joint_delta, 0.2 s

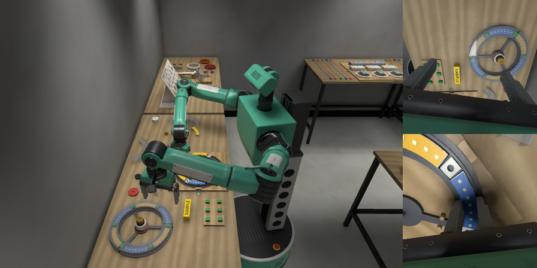R joints 97 32 -108 113 -90 75 31, 500 -95 38, 0 0 -100, 76 -64 0, 23. L joints 128 54 -113 76 -71 104 -92, 618 458 339, 0 0 -100, 93 -38 0, 110. Torso joints 597. Base. Camera 577 1145 1104, -13 -80 -58, -99 17 -1

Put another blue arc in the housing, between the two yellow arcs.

R499500499499499499499516 B500500500
